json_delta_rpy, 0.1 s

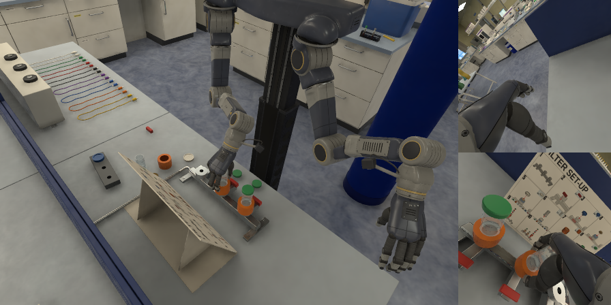R 391 149 107, -1 0 -100, 99 10 -1, 51, tips 15 13 124, 24 79 125, 6 79 125, -10 43 56, -22 42 51. L 343 660 283, -1 0 -100, -87 -50 0, 96, tips 15 12 123, 21 -106 124, 4 -106 125, -13 -107 122, -28 -104 102. Base. Camera 874 627 895, -53 -50 -68, -71 70 4

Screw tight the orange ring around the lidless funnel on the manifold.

{"right": {"position": {"x": 0.1, "y": -0.2, "z": 0.4}, "rotation": {"roll": -0.3, "pitch": -0.2, "yaw": -11.0}, "grip": 0.38}}
